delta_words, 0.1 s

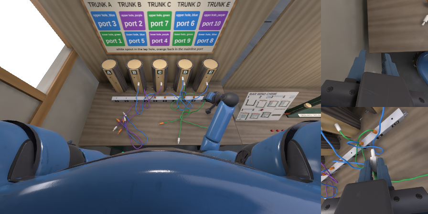R 314 628 396, -8 84 54, 87 32 -36, 15. L -548 640 113, -22 84 50, 91 35 -20, 36. Base. Head 0 62. Camera 1738, 0 88 47, 100 0 0

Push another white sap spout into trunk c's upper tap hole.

R left 28 up 30 tipaway 7 ccw 10 tipleft 4 close 15 L right 0 B500500500
